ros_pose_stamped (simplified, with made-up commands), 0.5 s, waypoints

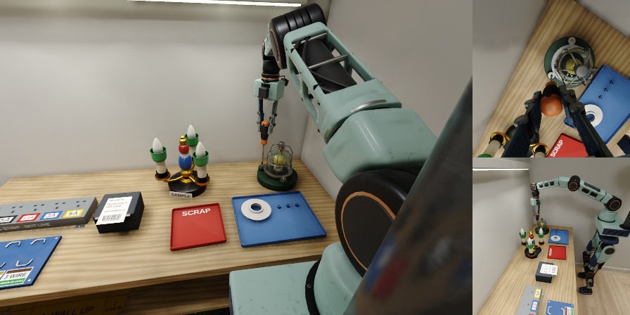R 709 -51 234, 0 0 -100, -69 -72 0, 31. Base. Camera -87 187 580, 85 -13 -51, -14 -99 2
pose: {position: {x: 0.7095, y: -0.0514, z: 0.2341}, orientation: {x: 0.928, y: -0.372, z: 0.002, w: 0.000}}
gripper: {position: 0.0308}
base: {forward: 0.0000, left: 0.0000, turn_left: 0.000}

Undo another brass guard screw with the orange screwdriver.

pose: {position: {x: 0.7111, y: -0.0500, z: 0.2292}, orientation: {x: 0.977, y: 0.214, z: 0.002, w: 0.001}}
gripper: {position: 0.0000}
